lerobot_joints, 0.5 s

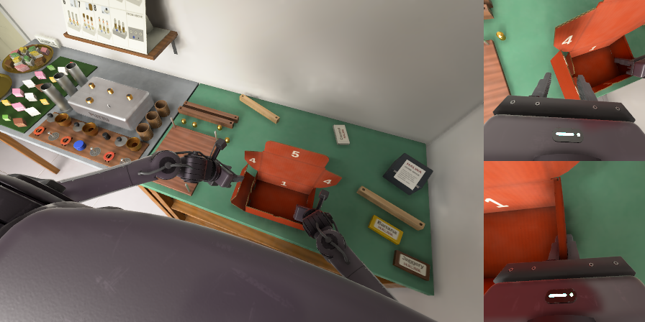R joints 5 25 -53 80 7 -46 50, 446 -115 22, 49 2 -87, 3 -100 0, 9. L joints -2 54 -36 110 -24 -29 63, 432 176 160, 49 -34 -80, -39 -91 14, 52. Torso joints 946. Base. Camera 113 26 841, 48 18 -86, 36 -93 0
{"right_j1.pos": 5.4, "right_j2.pos": 24.7, "right_j3.pos": -52.8, "right_j4.pos": 80.3, "right_j5.pos": 6.7, "right_j6.pos": -45.8, "right_j7.pos": 50.0, "right_grip.pos": 9, "left_j1.pos": -2.3, "left_j2.pos": 53.9, "left_j3.pos": -36.2, "left_j4.pos": 109.9, "left_j5.pos": -24.3, "left_j6.pos": -29.1, "left_j7.pos": 63.4, "left_grip.pos": 47, "t1.pos": 945.8, "forward.pos": 0.0, "left.pos": 0.0, "turn_left.pos": 0.0}

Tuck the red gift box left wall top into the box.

{"right_j1.pos": 5.7, "right_j2.pos": 24.3, "right_j3.pos": -54.2, "right_j4.pos": 78.3, "right_j5.pos": 9.2, "right_j6.pos": -43.6, "right_j7.pos": 49.7, "right_grip.pos": 8, "left_j1.pos": -13.9, "left_j2.pos": 54.8, "left_j3.pos": -28.1, "left_j4.pos": 105.4, "left_j5.pos": -13.4, "left_j6.pos": -13.7, "left_j7.pos": 83.3, "left_grip.pos": 47, "t1.pos": 944.7, "forward.pos": -0.1, "left.pos": 0.1, "turn_left.pos": 0.0}
